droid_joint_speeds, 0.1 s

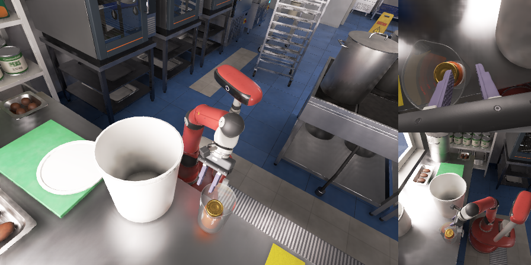R joints -13 6 42 53 -28 100 -132, 399 261 179, 51 3 -86, -6 -100 -7, 37. Torso joints 182. Camera 796 394 829, -64 -31 -70, -53 84 12

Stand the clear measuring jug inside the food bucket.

[0.10, -0.03, -0.05, 0.24, 0.12, -0.22, -0.06, 0.66, 0.000]
